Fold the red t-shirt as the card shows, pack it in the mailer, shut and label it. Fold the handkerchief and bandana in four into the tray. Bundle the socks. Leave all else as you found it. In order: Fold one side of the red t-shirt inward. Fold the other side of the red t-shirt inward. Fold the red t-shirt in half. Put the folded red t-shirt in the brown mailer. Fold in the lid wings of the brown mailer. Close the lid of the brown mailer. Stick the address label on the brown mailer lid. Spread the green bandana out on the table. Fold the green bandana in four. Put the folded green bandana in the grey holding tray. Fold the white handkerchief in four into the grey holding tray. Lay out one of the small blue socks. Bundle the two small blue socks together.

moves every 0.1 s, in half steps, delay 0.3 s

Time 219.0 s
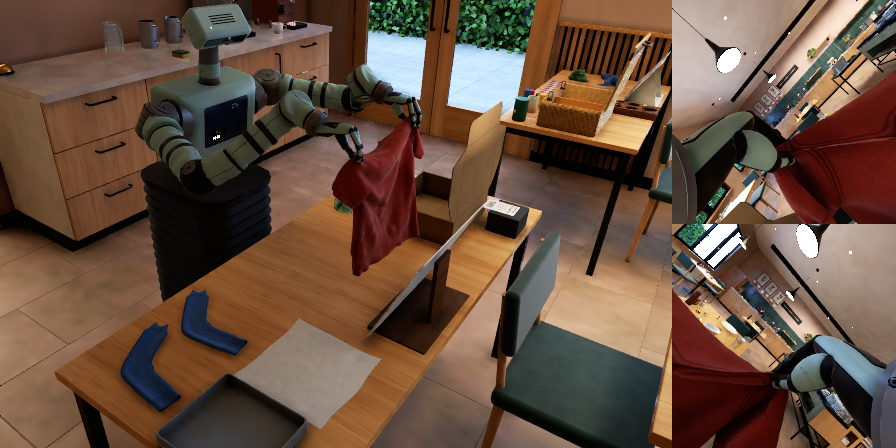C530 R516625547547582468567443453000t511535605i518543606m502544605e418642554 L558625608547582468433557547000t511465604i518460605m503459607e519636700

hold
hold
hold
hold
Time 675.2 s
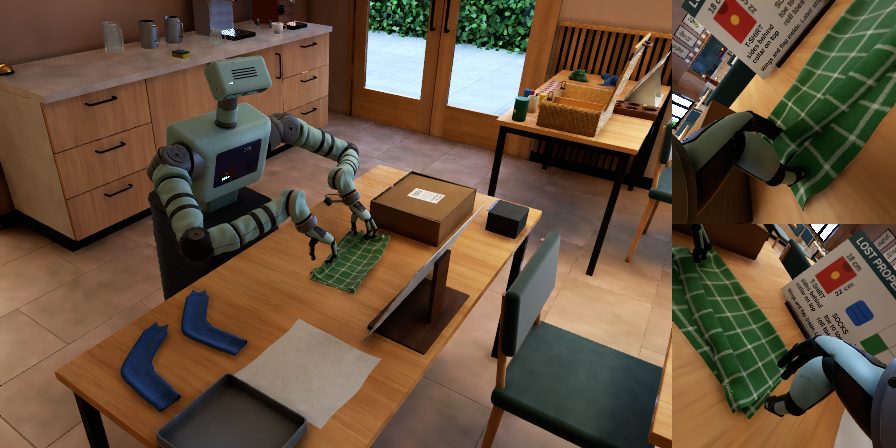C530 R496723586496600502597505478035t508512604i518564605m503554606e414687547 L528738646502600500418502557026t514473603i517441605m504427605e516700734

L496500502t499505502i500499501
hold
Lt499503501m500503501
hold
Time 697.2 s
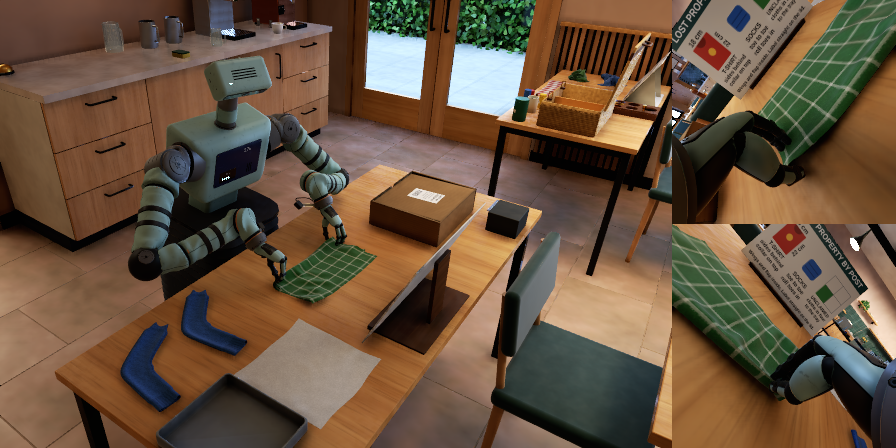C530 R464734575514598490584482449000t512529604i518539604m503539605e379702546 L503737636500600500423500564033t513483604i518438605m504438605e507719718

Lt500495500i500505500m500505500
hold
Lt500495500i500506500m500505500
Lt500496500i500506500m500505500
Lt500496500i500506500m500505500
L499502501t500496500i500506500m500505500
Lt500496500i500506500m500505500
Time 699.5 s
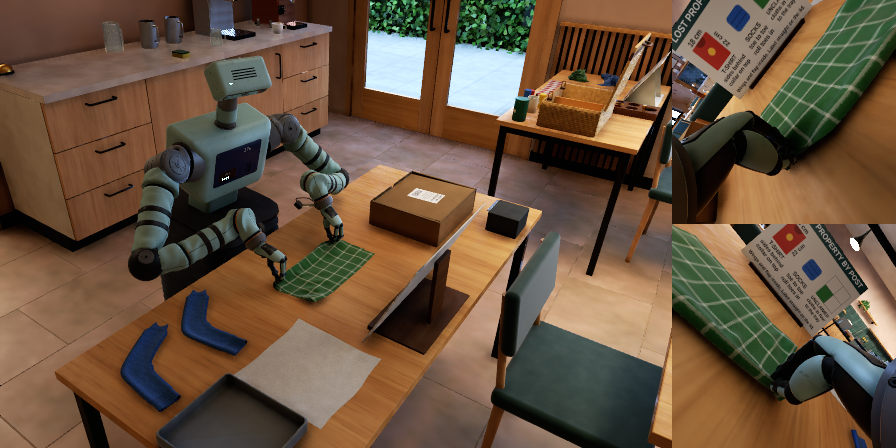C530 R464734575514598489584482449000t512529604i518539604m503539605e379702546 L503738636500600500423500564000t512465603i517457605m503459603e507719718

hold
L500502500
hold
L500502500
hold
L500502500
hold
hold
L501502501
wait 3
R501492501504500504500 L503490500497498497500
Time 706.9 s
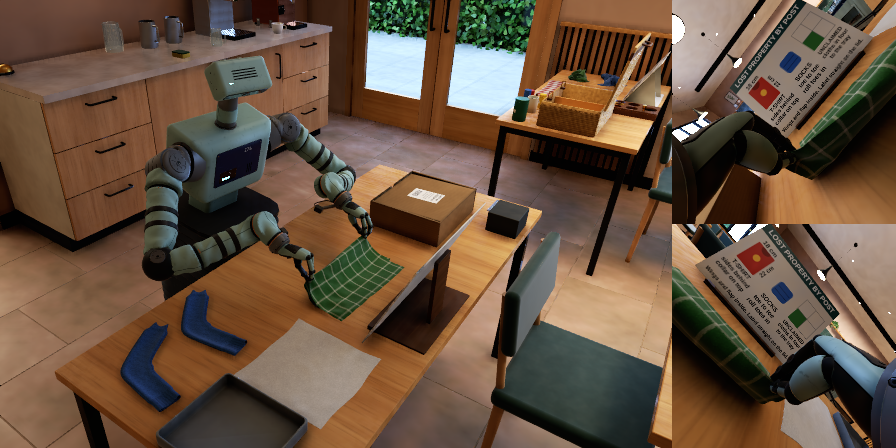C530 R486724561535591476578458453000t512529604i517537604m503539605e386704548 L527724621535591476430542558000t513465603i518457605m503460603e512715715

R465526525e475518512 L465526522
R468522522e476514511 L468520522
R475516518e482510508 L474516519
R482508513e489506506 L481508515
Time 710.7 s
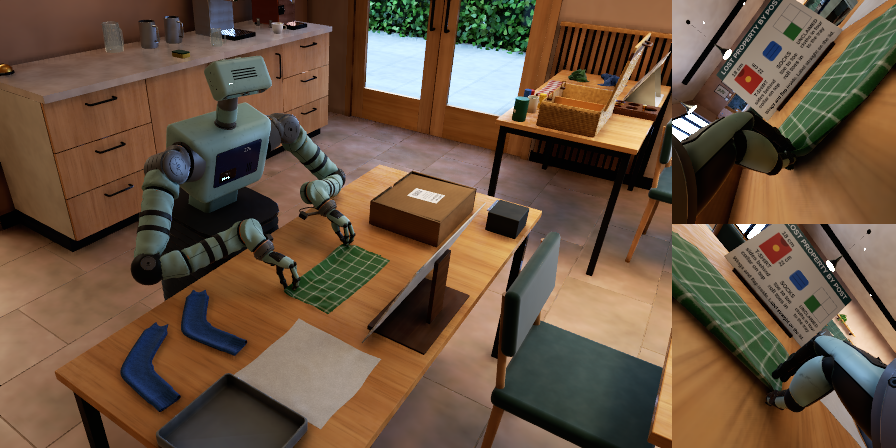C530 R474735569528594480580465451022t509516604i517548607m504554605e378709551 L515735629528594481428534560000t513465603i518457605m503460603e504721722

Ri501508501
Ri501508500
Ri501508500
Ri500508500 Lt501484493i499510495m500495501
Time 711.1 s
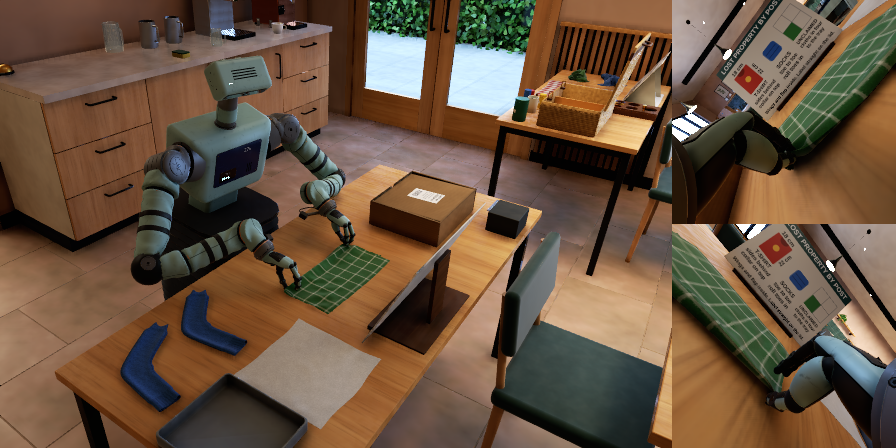C530 R474735569528594480580465451030t509516604i517557608m504560605e378709551 L515735629528594481428534560000t513465603i518457605m503460603e504721722

Ri500508500 Lt496517501i499492501m500491500
Ri500508500 Lt495520501i499492501m500491500
Ri500508499 Lt496518501i499492501m500489501
Ri500508499 Lt498509500i500492500m500488502
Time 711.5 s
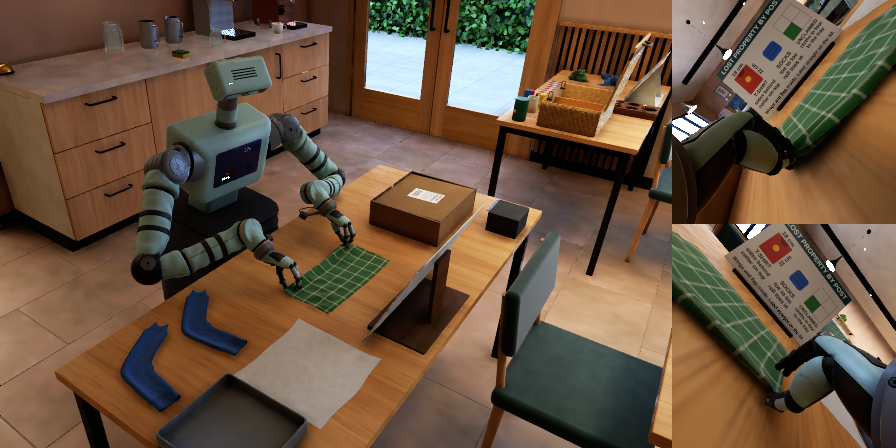C530 R474735569528594480580465451034t509516604i518566609m504560606e378709551 L515735629528594481428534560000t512466603i518455605m503455604e504721722

Ri501508499 Li500492500
Ri501508499 Li501491500
Ri501508498 Li501490500
Ri500507498 Li501490500
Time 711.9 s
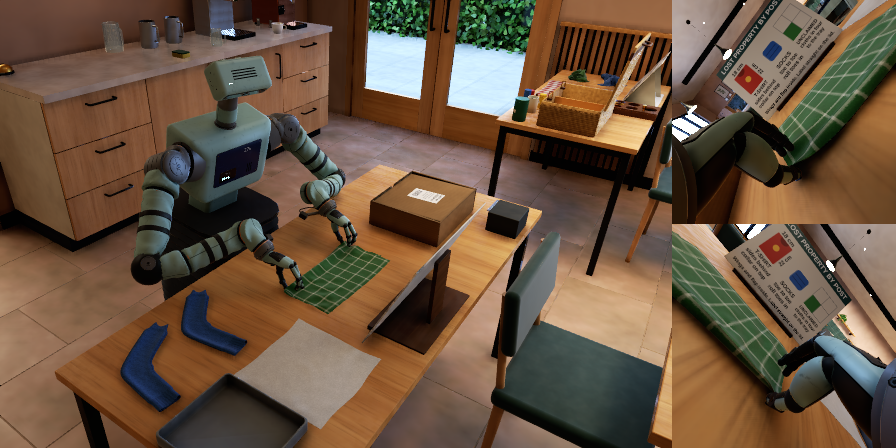C530 R474735569528594480580465451037t509516604i517572608m504560605e378709551 L515735629528594481428534560025t508483604i517447606m503443605e504721722

hold
Ri500506499
hold
Ri500503499
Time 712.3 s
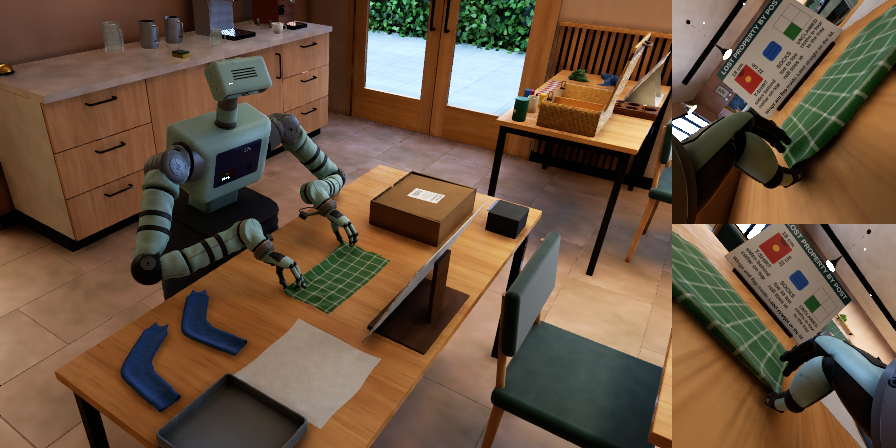C530 R474735569528594480580465451041t509516604i518578607m504560606e378709551 L515735629528594481428534560034t508484604i518435606m503440605e504721722

Ri500499500
Ri500496500 L499496501500502500500
R496494502500494503500i500495501 L499494504503504500500
R494490503500488506500i500495500 L499490504504508501500
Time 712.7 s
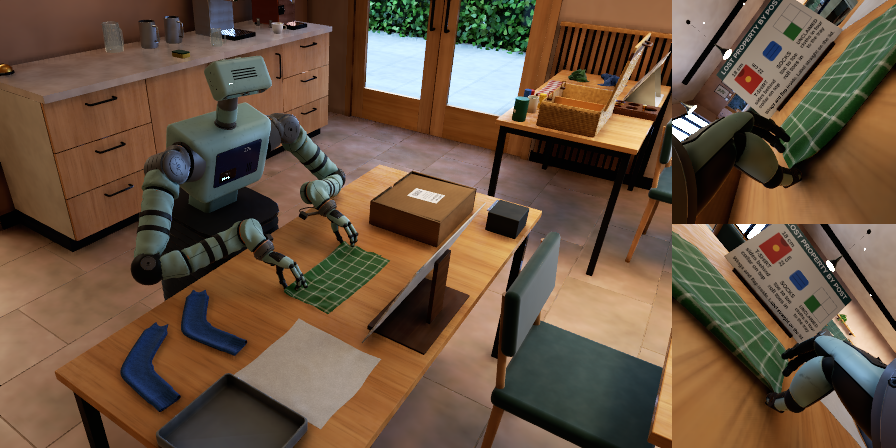C530 R474735569528594480580465451043t509516604i518583606m504560605e378709551 L515735629528594481428534560035t508484604i518432606m503440605e504721722

R493482502500484508500i500494500 L496484504506512503500
R492476503500482508500 L493478507509514503500
R492474503502486510500i500495499e503460476 L496476507509512505500e524478498
R494474503506492511500i500495499 L496474504509506508500e521482489
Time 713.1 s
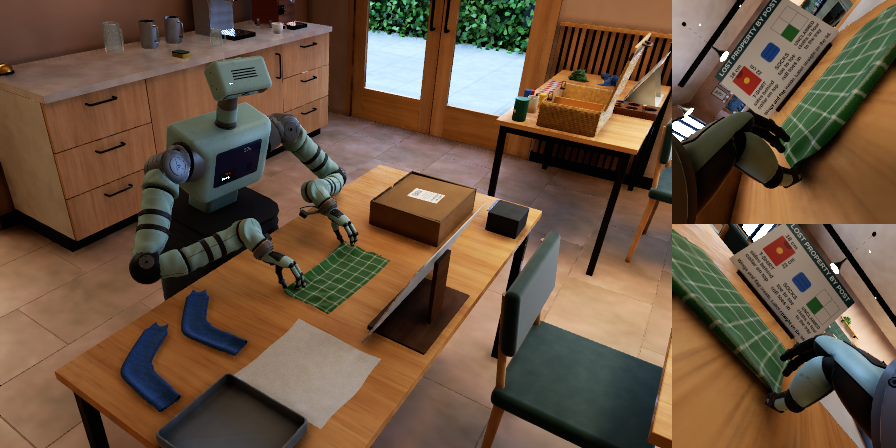C530 R473734569527595482584468456040t509516604i518576607m504560605e377705548 L515734629527595481430532564035t508484604i518432606m503440605e506719723

R497472503508496512500i500495499 L497472503509502511500e515492481
R496472502508500512500 L497472503508500512500
R497478503507500510500 L497476503506500508500
R499482501 L499482501503500506500
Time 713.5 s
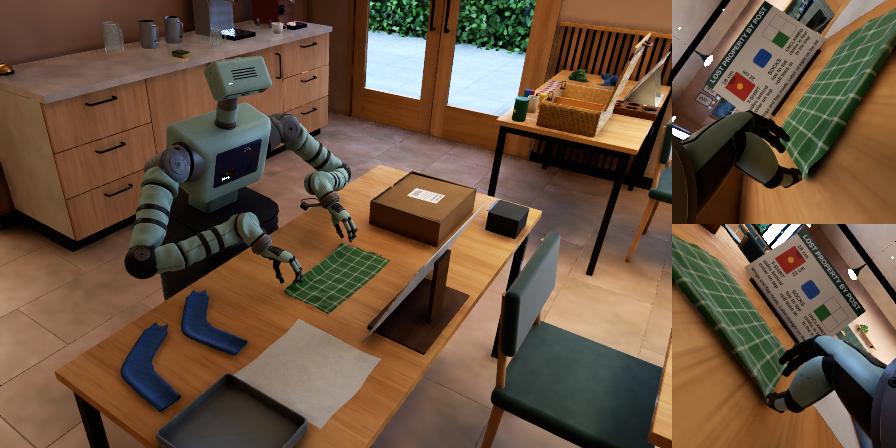C530 R472729570520597486590476463036t509516604i518569606m504560606e379697544 L513729630521597486434524571035t508484604i518432606m503440605e510715721

R499488501503500503500 L497490500502500504500
L499494501501500501500
hold
hold
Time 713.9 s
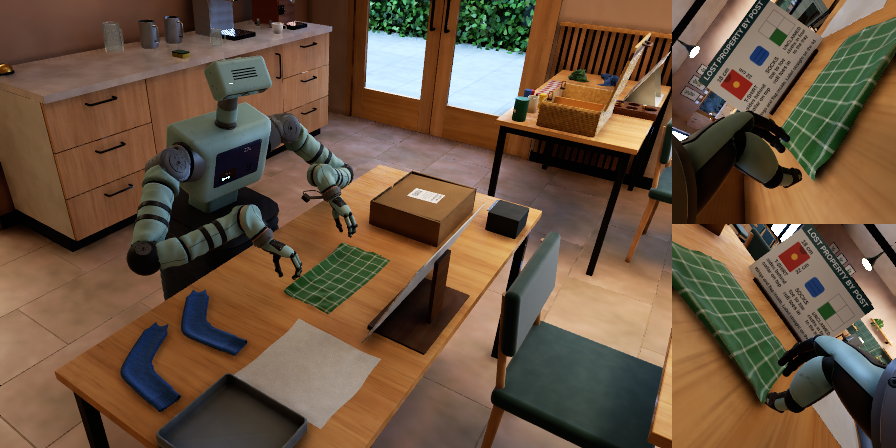C530 R471725570515598490591483463035t509516604i518568605m504560606e381694542 L513725631514598490433517572035t508484604i518432606m503440605e511715718

R502496504500494500500t504497500i500499500m500506500 L504496496500506500500t505503500i500503499m500495500
R504494507499488501500t504491500i500504500m500512500 L512494490501510501500t505508500i500497499m500489500
R507492510500482503500t503490500i500506500m500513500 L519492485503516503500t504511500i500493500m500487500
R509492514503478503500 L523490478503522503500
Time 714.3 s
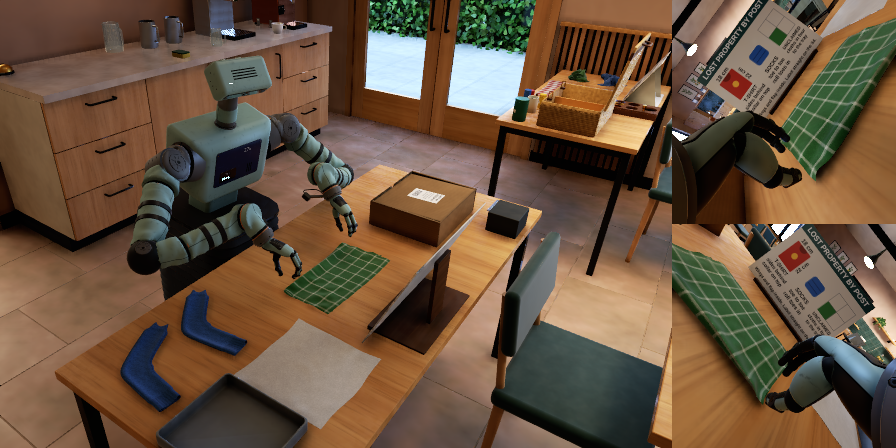C530 R471725570514599492592484464036t509515604i518567605m504561606e381694542 L514725630514599490434517573035t509484604i518433606m503439605e512714718

R510490515503474503500 L526490472502524504500
R512490517503470506500 L526490469503526506500
R515492519503468506500 L524490468503528506500
R516494521502470504500 L522492468502530504500
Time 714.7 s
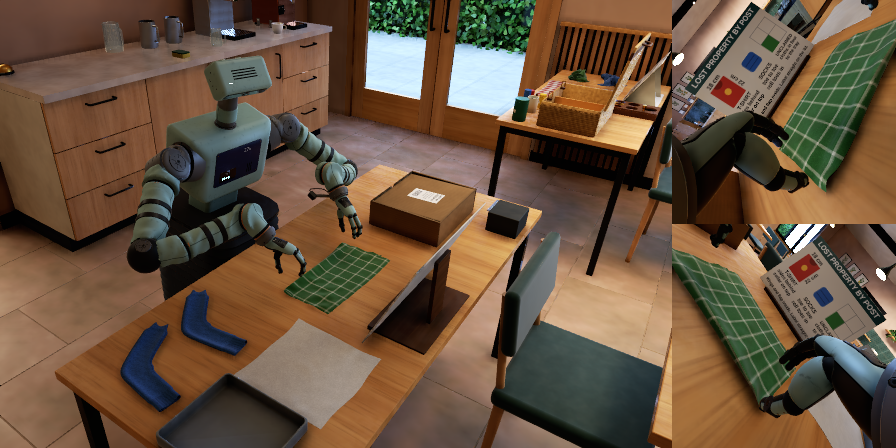C530 R474724573513599495597486480055t512506604i518573605m504574606e382691541 L519724625510599491445513583055t513494604i518427606m503427605e517709717

R515494522502470504500 L517492467501530501500
R516494521503470503500 L514492467501528501500
R516494521501470501500 L512494467502528504500
R516494521500470503500 L510494469502530504500
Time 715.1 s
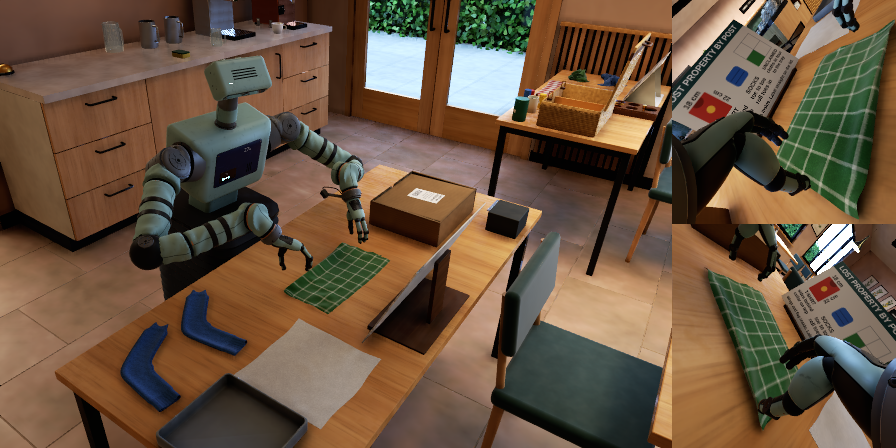C530 R477723577510599498600490500055t512506604i518573605m504574606e386688540 L523723619505600492463509592056t513495604i518426606m503427605e521704713

R516498521502470504500 L507496469501530501500
R518498522500470503500 L505498469501528501500
R518498522500470503500 L500498467501528501500
R519500523500470503500 L497500465501530499500
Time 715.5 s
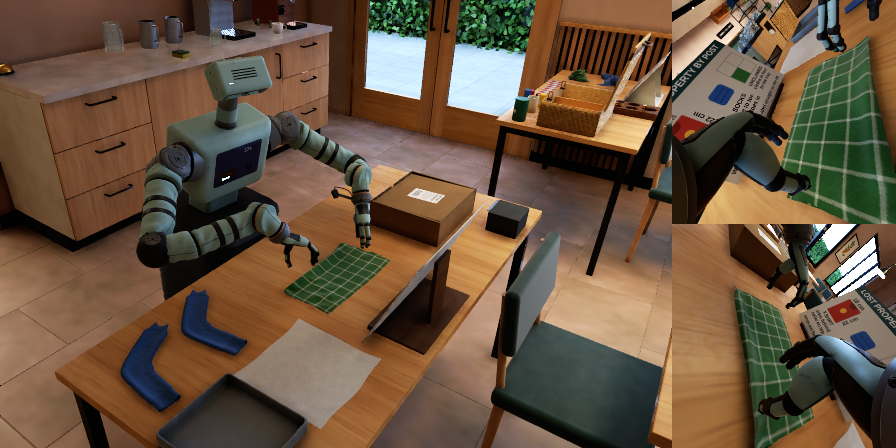C530 R481723581507600501597493523055t512506604i518573605m504574606e391686540 L526722611501600493484507599056t513495604i518426606m503427605e523701707

R521500525500472503500 L494502462501530499500
R521502525499472501500 L493502458503530500500
R522504523499470501500 L489504457503530500500
R522504523499470501500 L486506457501530499500
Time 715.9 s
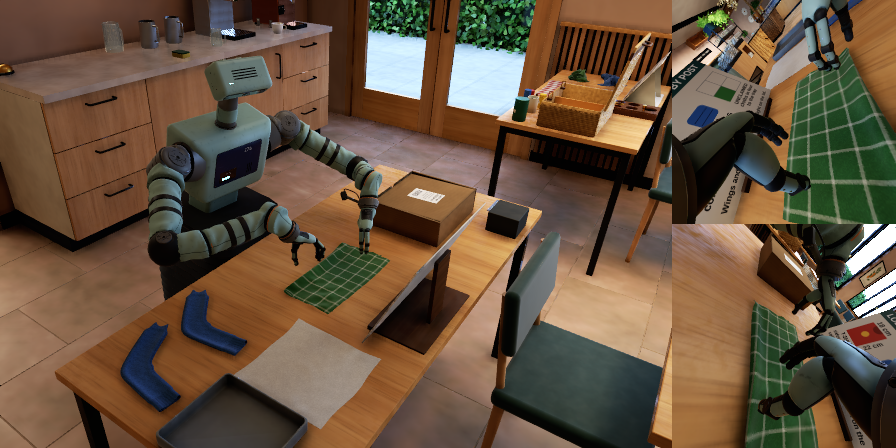C530 R485723586504600502589495545055t512506604i518573605m504574606e399686541 L526723603499600495507505600056t513495604i518426606m503427605e524700697

R522506526499472501500 L484506455501530499500
R522508526497472503500 L481506453503530497500
R522508523496474502500 L480506457503528497500
R520504519497478500500 L479506464501526499500
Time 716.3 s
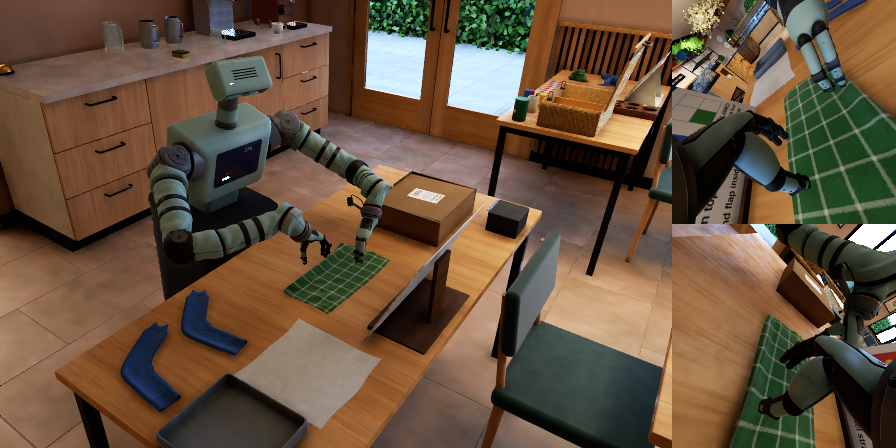C530 R490725591502600502576497565055t512506604i518573605m504574606e408687545 L524725593498600497531503595056t513495604i518426606m503427605e523698684

R515504516499482501500 L482504472500520497500
R509502514500488500500 L487502479500514497500
R503500508499494499500
R500498503 L496498499
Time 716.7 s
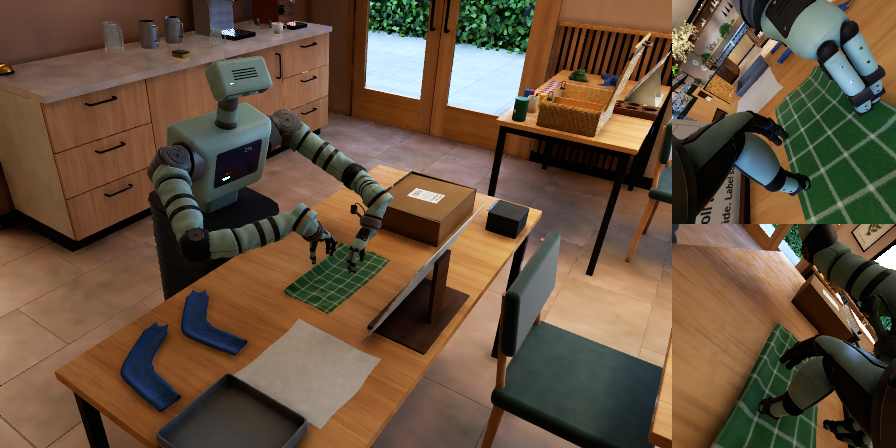C530 R495727596500600501563499578055t512506604i518573605m504574606e416688549 L520727584499600500550501587056t513495604i518426606m503427605e520696672

hold
hold
R497502500 L499502501
R499510499 L497508503
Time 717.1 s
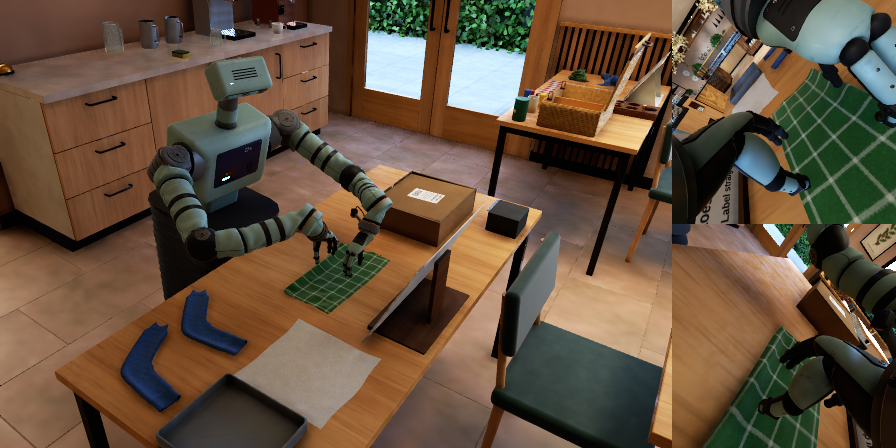C530 R497728597500600500559500580055t512506604i518573605m504574606e417688549 L519728582500600500554500584056t513495604i518426606m503427605e519696670

R499520499 L494518503
R497526500 L494526503499500501500
R497528500 L497528503
R497528500 L497526503
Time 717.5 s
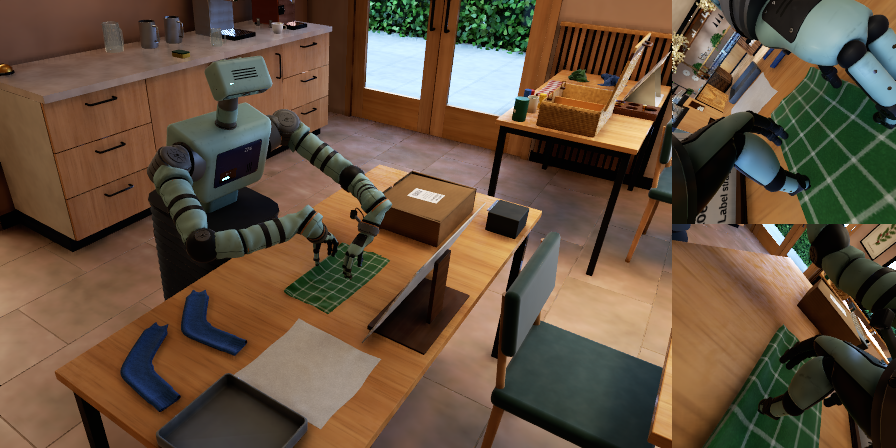C530 R497731597501600500559500580055t512506604i518573605m504574606e417690550 L519731582500600500554500584056t513495604i518426606m503427605e518697671

R497520500 L496520502
R499512501 L497512500
R499504501 L499504501
hold
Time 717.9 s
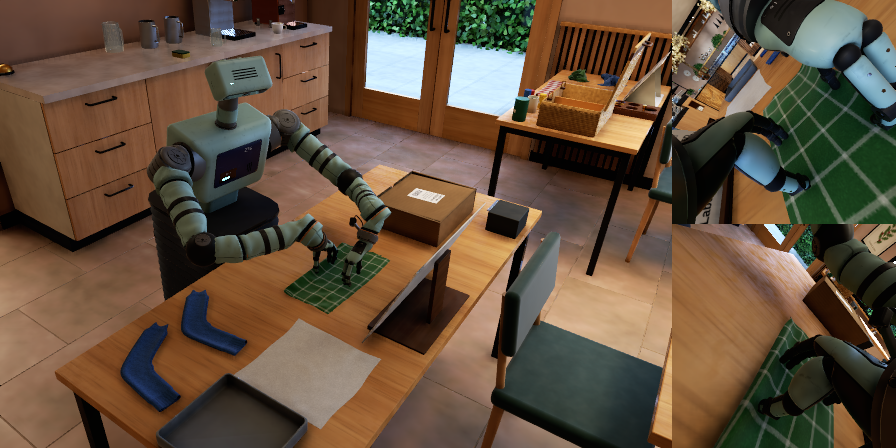C530 R496737597500600500559500580055t512506604i518573605m504574606e416693551 L518737582499600499554501584056t513495604i518426606m503427605e517700671

R500500500501500501500
hold
R499500501500500500500i499500500
Rt500499500
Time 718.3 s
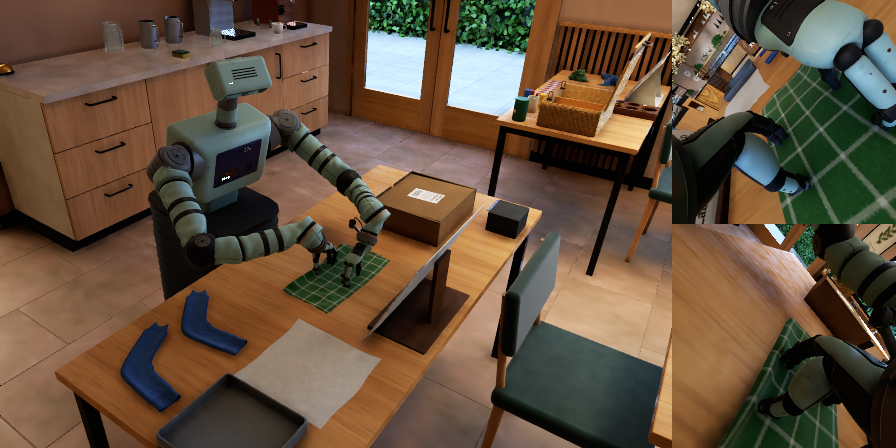C530 R496738597500600501559499580055t512506604i518574605m504574605e416694551 L518738582499600499554501584056t513495604i518426606m503427605e516700671

hold
Lm501499500
Rt501504501i500498500m500497500 Lt500496500i500501499m500502500
R499502501t500506500i501495500m500495500 L500502503t500493500i500504499m500505500
Li500504500
R500504500i500495500m500495500 L499504501i500506500m500505500
R500504500t501505500i500495500m500495500 Lt500495500i500506500m500505500
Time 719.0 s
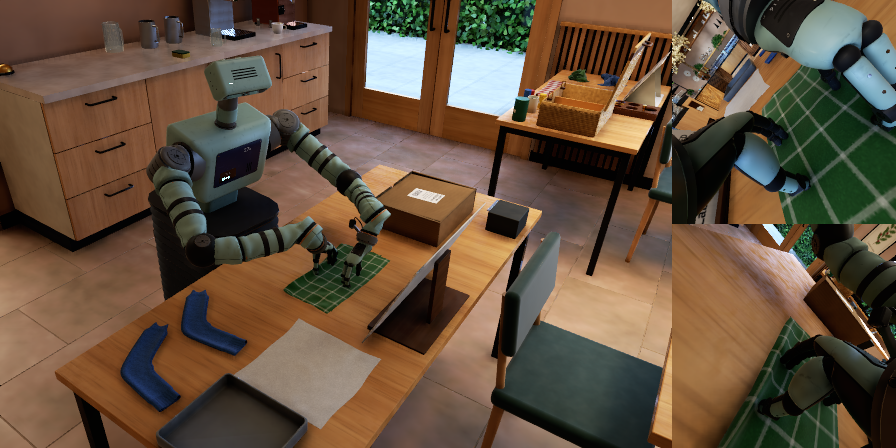C530 R496738597501600501559499580054t512506604i517573605m504573605e416694551 L518738582499600499554501584055t513495604i518427605m503427605e516700671

Rt500505500i500495500m500495500 Lt500495500i500505500m500505500
Rt500506500i500495500m500495500 Lt501494500i500505500m500505500
Ri500495500m500495500 L501506501i500505500m500505500
R499506501i500495500m500495500 Lm500504500
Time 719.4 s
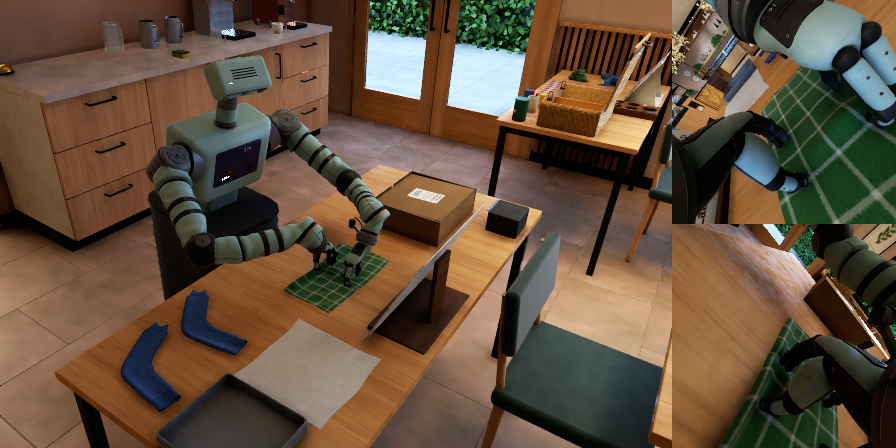C530 R496738597501600501560499580045t512509604i518567605m504567605e416694551 L518738582500600499554501584045t512491604i518435605m503433605e516700671

Rt501505500i500495500m500495500 Lt500495500i500504500m500504500
Ri500495500m500495500 L499504501t500494500i500504500m500504500
R499506499t501505500i500495500m500495500 Li500504500m500504500
R499504499t501505500i500495500m500495500 Li500504500m500504500
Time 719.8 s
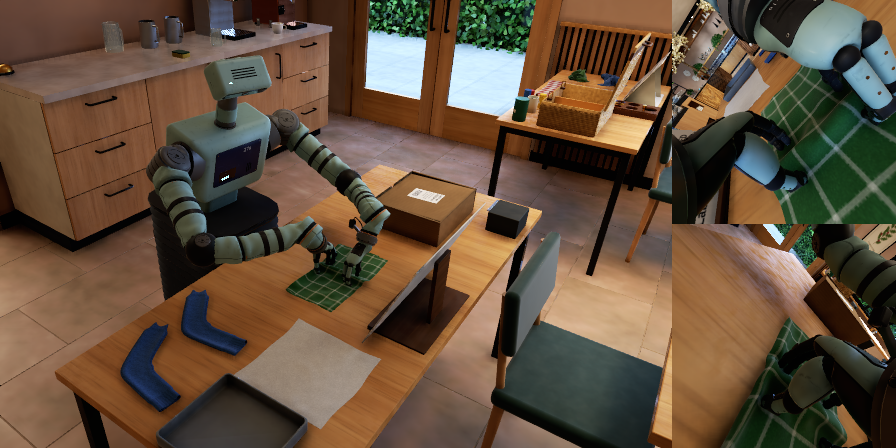C530 R496738597501600501560499580039t512511604i518563605m504562605e416694552 L518738582500600499554501584039t513490604i518439605m503437605e516700671

Rt500505500i500495500m500495500 Lt500495500i500504500m500504500
Rt500505500i500494500m500495500 Lt500494500i500504500m500504500
Rt500505500i500494500m500495500 Li500504500m500504500
Rt500505500i500494500m500495500 Lt500494500i500505500m500504500
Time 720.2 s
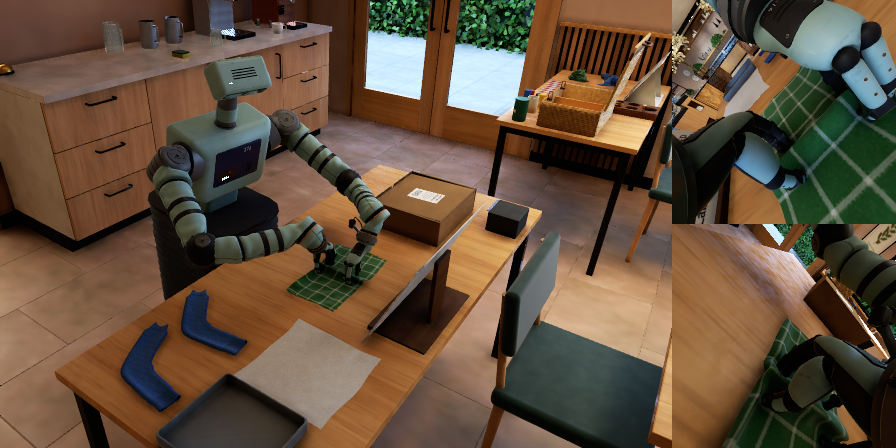C530 R496738597501600501560499580031t513514604i518558605m504557605e416694551 L518738582500600499554501584032t512487604i518443605m503442605e516700671

R497504500t500505500i500494500m500495500 Li500505500m500504500
Rt500505500i500494500m500495500 Lt500494500i500505500m500504500
Rt500506500i500493500m500495500 Lt500494500i500505500m500504500
Rt500506500i500493500m500494500 Lt500494500i500505500m500504500
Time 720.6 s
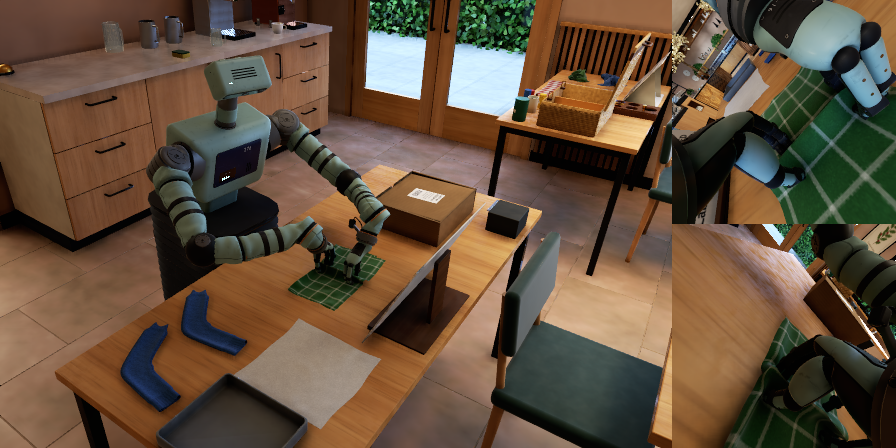C530 R496738597501600501560499580021t512518604i518553606m504551605e416694551 L518738582500600499554501584025t512484604i518448605m503447605e516700671

Rt500506500i500497499m500494500 Lt500493500i500506500m500504500
R499504499t500506500i500499499m500494500 Lt500493500i500506500m500504501
Rt501507499i500500498m500493499 Lt500492500i500507499m500504501
Rt501510498i500491497m500496498 Lt500497499i500507498m500505500
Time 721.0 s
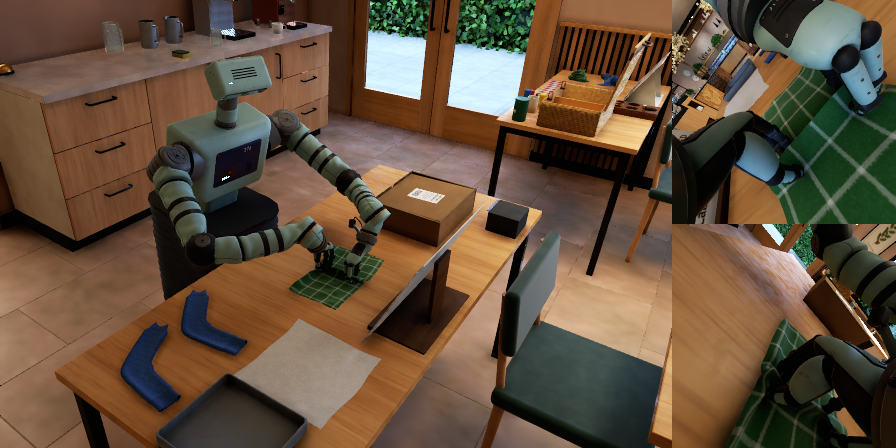C530 R496737597501600501560499580011t512522605i518547607m504545606e416694551 L518737582500600499554501584016t513481605i518453606m503452605e516700671

Rt503524492i498481492m500492495 L500506500m500506499
Rt504534484i497474487m501489493 Lm500506499
Rt505536482i496475486m501489493 Lt500491498i499505498m500501499
Rt505534482i495477486m502488493 Lt501477494i497513494m501504497
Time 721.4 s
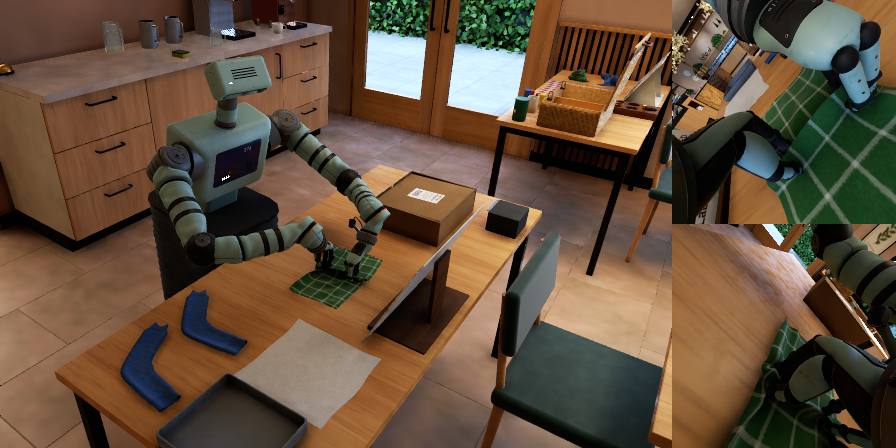C530 R496737597501600501559499580005t512524605i518544606m503541606e416694551 L518737582500600499554501584008t513479605i518460605m503457606e516700671

Lt503466486i496520488m501508494
Rt506534482m501487493 Lt503465483i496522486m501509494
Rt505535481 Lt503465483
Lm501509495
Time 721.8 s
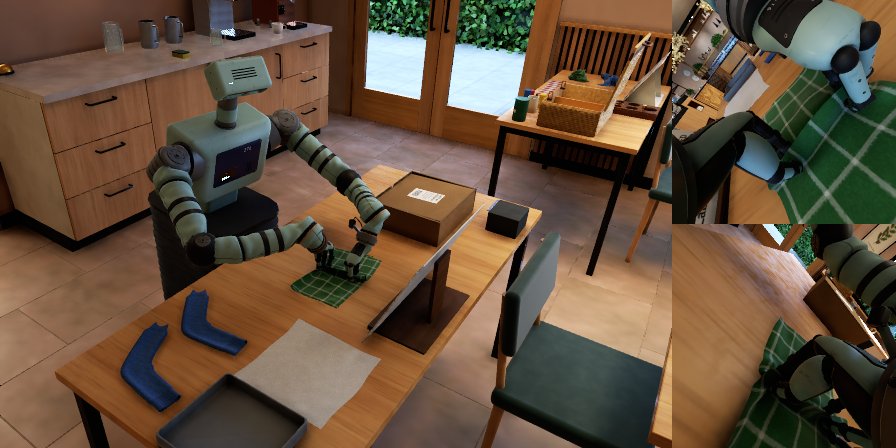C530 R497737597501600501560499580000t512528604i518539605m504540605e416694551 L518738582500600499554501584001t514475604i518462604m504460604e516700671

Rm502486492 Li496522486m501510495
Lt503465482
Rt506536481
Lm500510494
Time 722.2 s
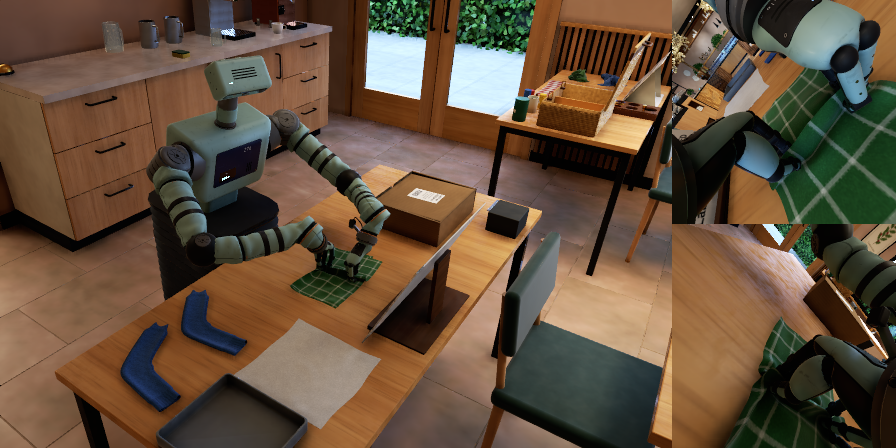C530 R497737597501600501560499580000t512528604i518539605m503540605e416694551 L518738582499600499554501584000t514474604i518462604m504461604e516700671

hold
hold
hold
L500506500
R497504500
hold
L500504500
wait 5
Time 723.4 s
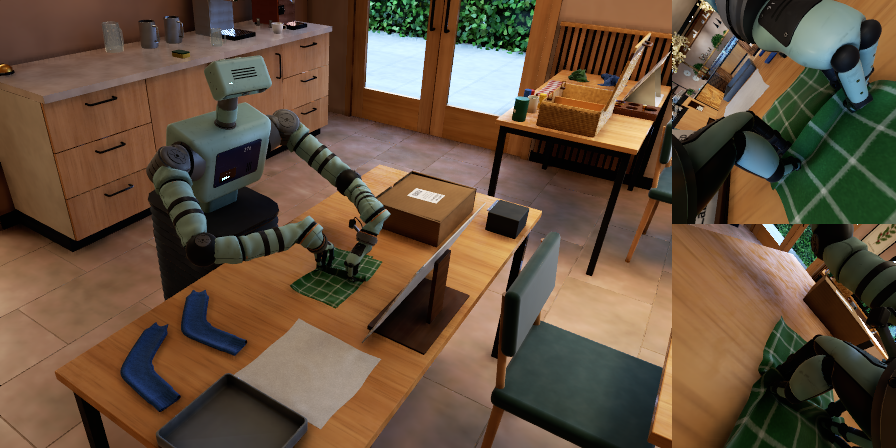C530 R497737597501600501559499580000t512528604i518539605m503540606e416694551 L518738582499600499554501584000t514474604i518462604m504461604e516700671

L500506503
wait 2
R497498500 L500500500
R496490502 L500492500
R496480502 L499482501
R496472502 L500470503501500499500
R497466503 L499464501
R497464503499500501500 L497462503
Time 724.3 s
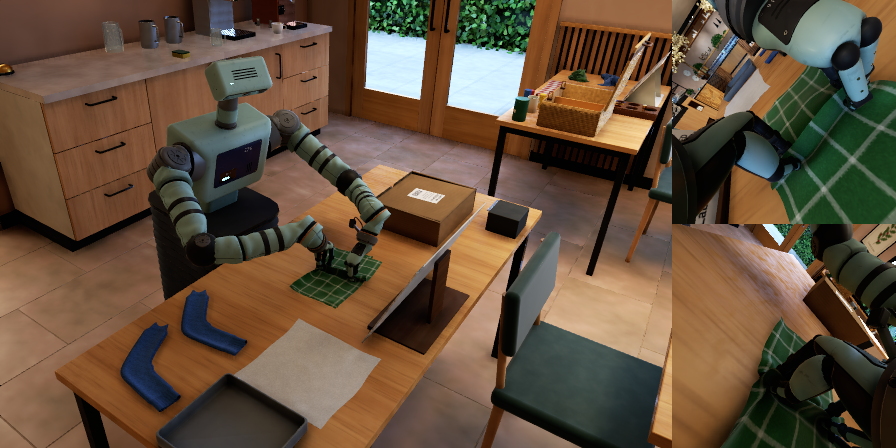C530 R496736597500600501559499580000t512528604i518539605m503540606e416693551 L518736582499600499554501584000t514474604i518462604m504461604e517700671

R499464501 L499462501m501510494
R499464501 L500462500
R499466501 L499466501m501510494
R496470502 L499470501t503464482
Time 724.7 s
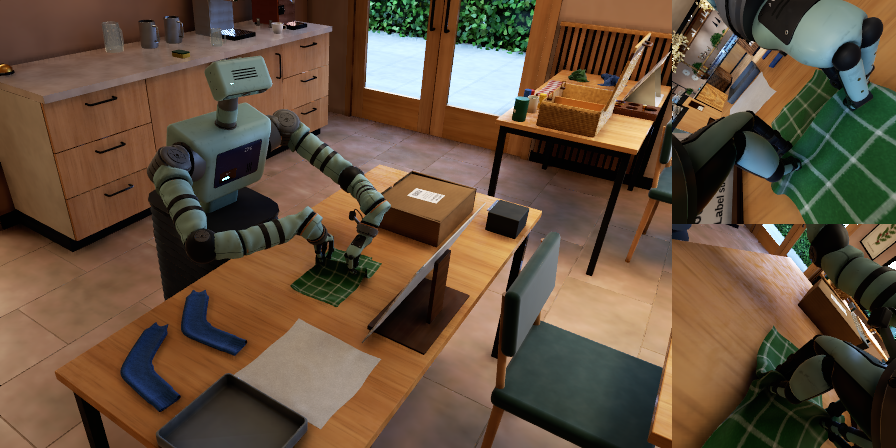C530 R496728597500600500559500580000t512528604i518539605m503540606e417688549 L518728582500600500554500584000t514474604i518462604m504462604e519696671

R496476502 L499476501
R499484501 L499482501
R499490501 Lm501510494
hold
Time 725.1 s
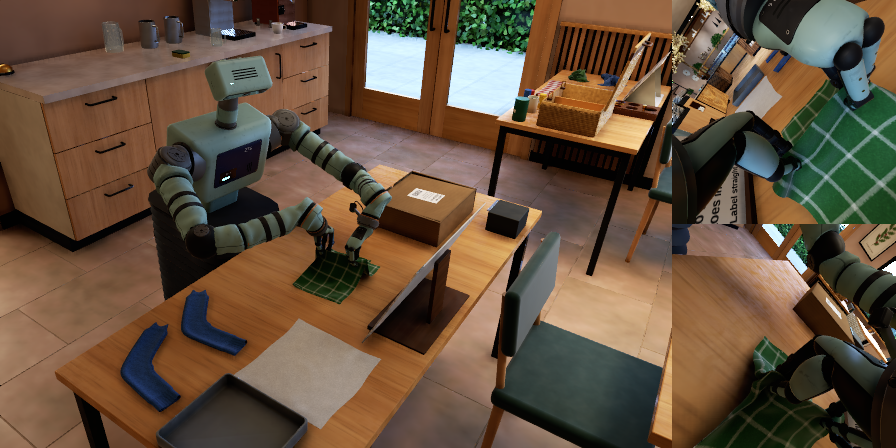C530 R496722597500600500559500580000t512528604i518539605m503540606e418684548 L518722582500600500554500584000t514474604i518461604m503462604e520693670

L499496501
Lm501511494
hold
L500496503
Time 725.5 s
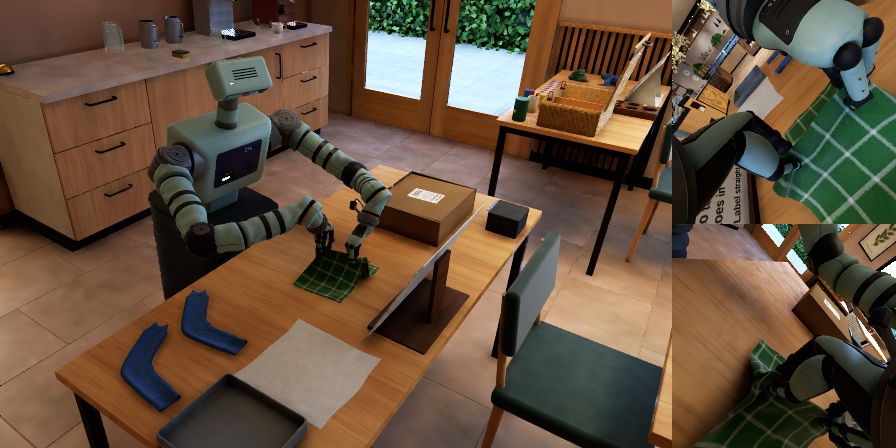C530 R496721597500600500559500580000t512528604i518539605m503540606e418684548 L518721582500600500554500584000t514473604i518461604m504462604e520692670

R499490501 L500490503501500499500
R499480501 L499480501
R497470503 L499470501
R497462503 L499462501
R499456501 L499454501
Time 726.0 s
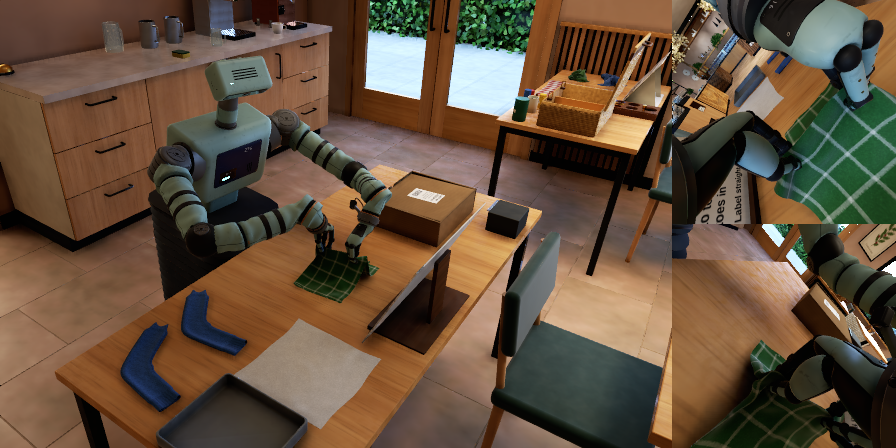C530 R496720597500600500559500580000t512529604i518539605m503540606e418683548 L518720582500600501554499584000t514474604i518461604m503462604e521691670

R499452501 L499450501
R499452501 L500450500
R500452500499500499500 L500450500
R501452499497500497500 L501450499497500497500
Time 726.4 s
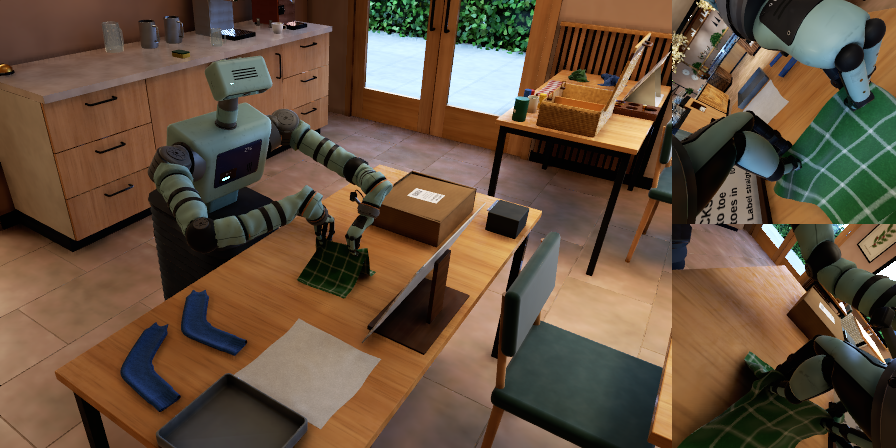C530 R496711597500600500559500580000t512529604i518539605m503540606e419677547 L518712582500600501554499584000t514474604i518461604m503462604e523686669

R503452497494500495500 L503450497496498493500
R504454496494500492500 L504454496494496492500
R504460496494500492500 L504460496494496492500
R504470496496500493500 L503468494494498492500
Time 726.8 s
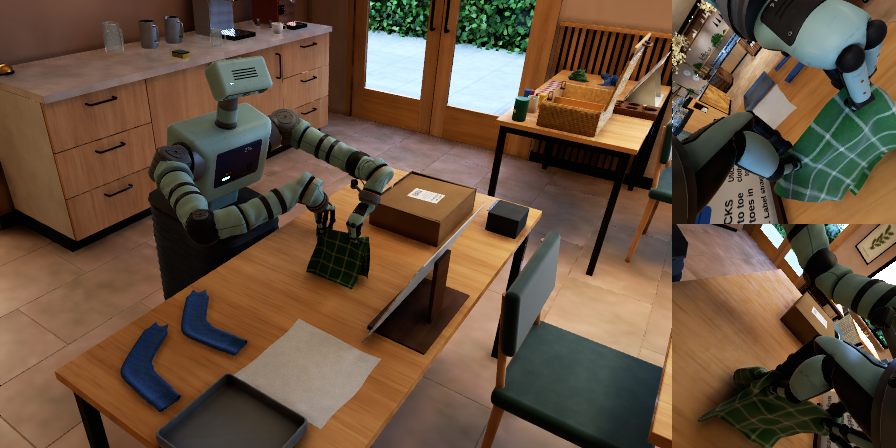C530 R497700596502600498559500580000t512529604i518539605m503540606e420670546 L519700581503600499553499585000t514474604i518461604m503462605e524680668

R503476497497500494500 L501478496494498495500
L501486499
R499494501499502499500
hold
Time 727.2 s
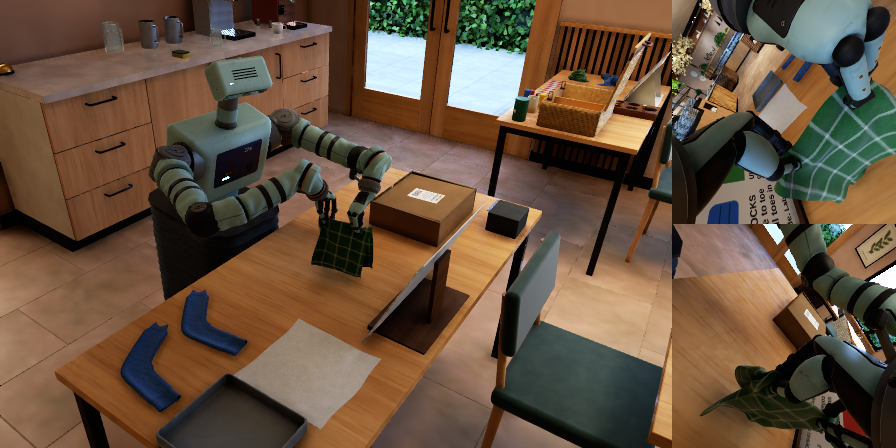C530 R499694595507600495559500581000t512529604i518539605m503540606e420667546 L520693580508600495551500586000t514474604i518461604m503462605e525677668

hold
hold
hold
hold
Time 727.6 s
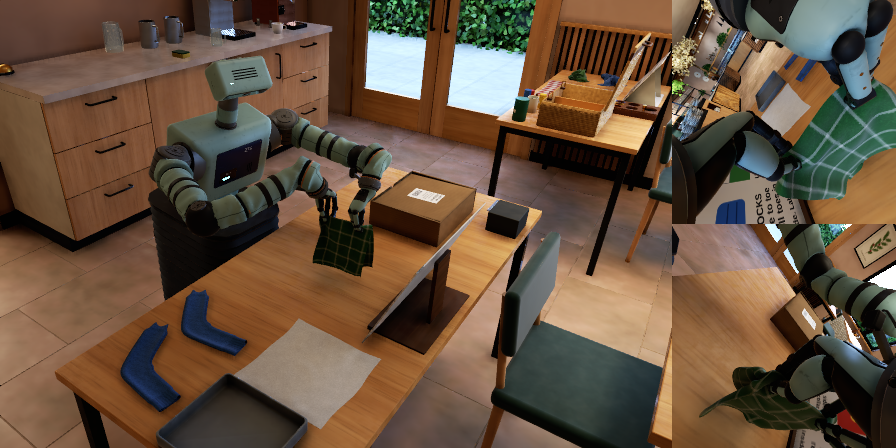C530 R499693595508599494560500580000t512529604i518539605m503540606e420666546 L520693579509599494551501586000t514474604i518461604m503462605e525676668

hold
hold
hold
hold
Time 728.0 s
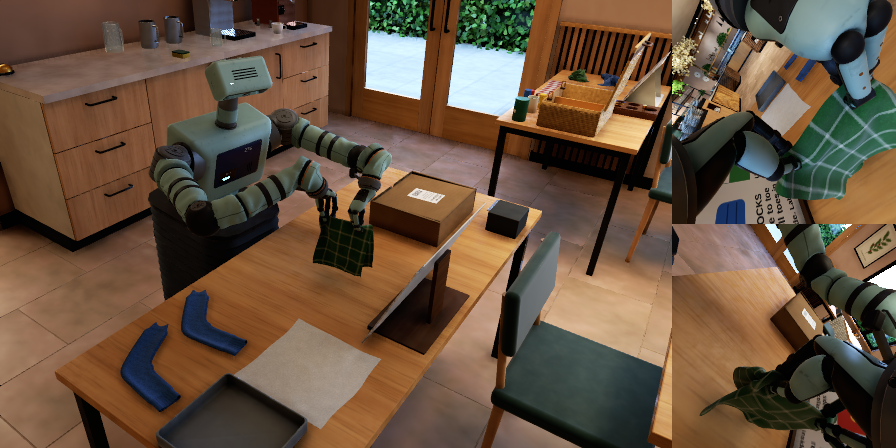C530 R499693595508599494560500580000t512529604i518539605m503540606e420666546 L520693579509599494551501586000t514474604i518461604m503462605e525676668

hold
hold
hold
hold
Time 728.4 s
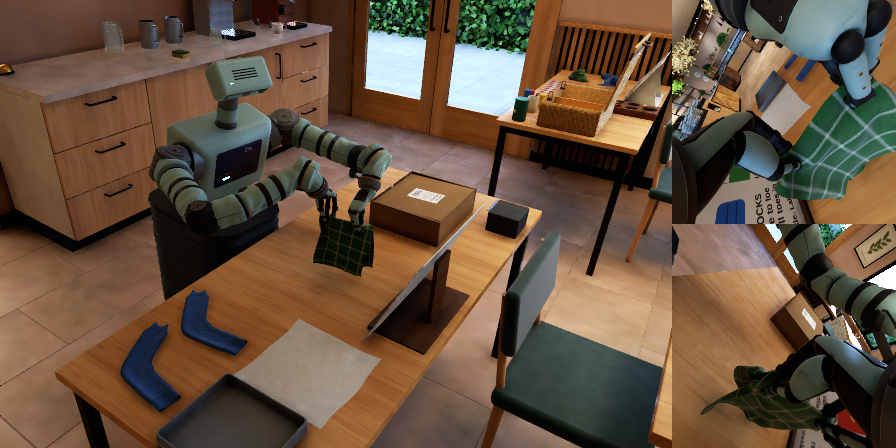C530 R499693595508599494560500580000t512529604i518539605m503540606e420666546 L520693579509599494551501586000t514474604i518461604m503462605e525676668

hold
hold
hold
hold
hold
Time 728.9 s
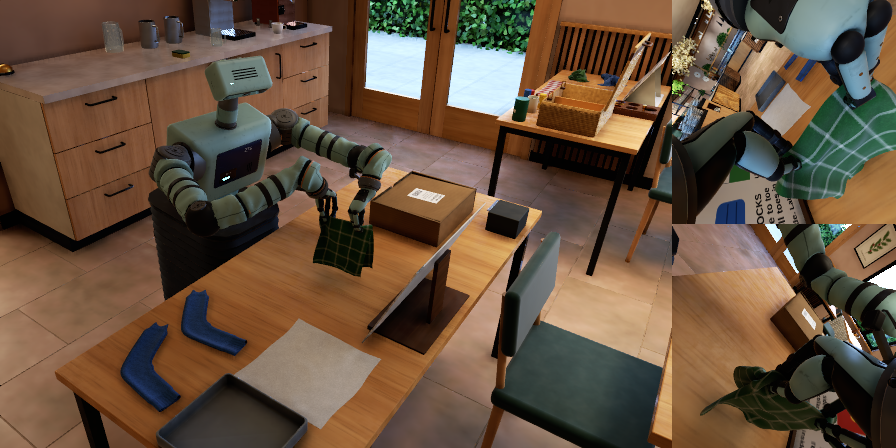C530 R499693595508599494560500580000t512529604i518539605m503540606e420666546 L520693579509599494551501586000t514474604i518461604m503462605e525676668

B500496500
B501489500
L496496499501500499500 B502483499
B502477499
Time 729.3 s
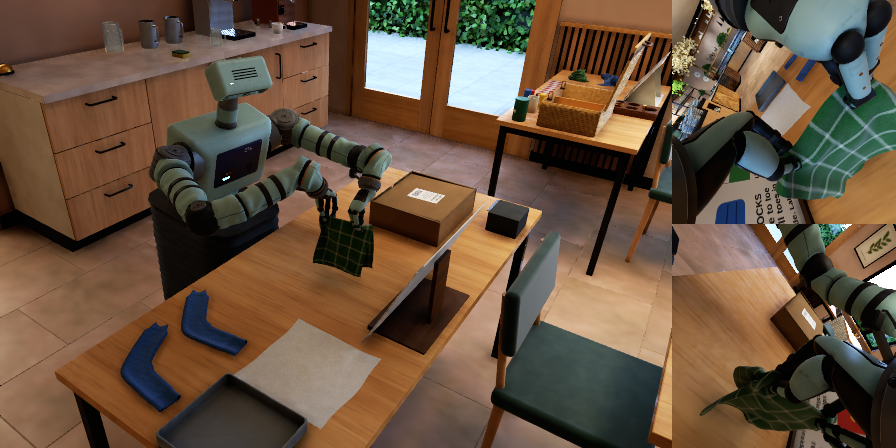C530 R498693594508599493560500580000t512529604i518539605m503540606e420666545 L520693579508599494551501586000t514474604i518461604m503462605e524676667

L494498497 B503470499
B504464499
B504460499
B504455499
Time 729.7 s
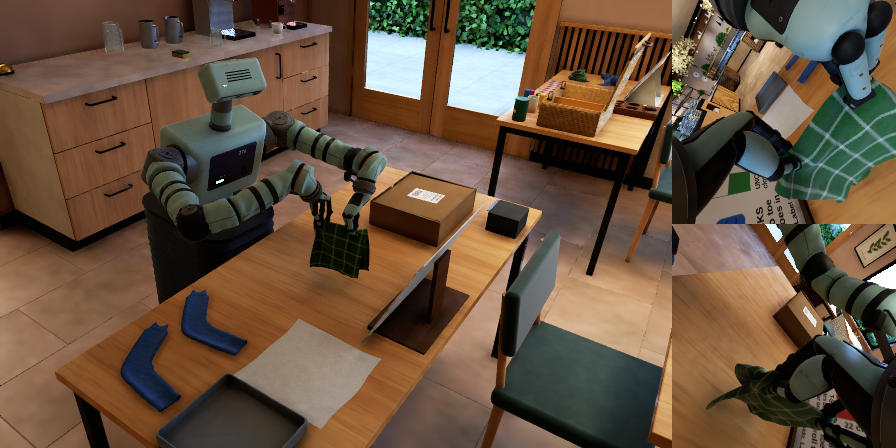C530 R493693586508599494560500580000t512529604i518539605m503540606e413666536 L514693571509599495551500586000t514474604i518461604m503462605e519676658

L497496500 B505449498
B505444498
B506441498
B506438498
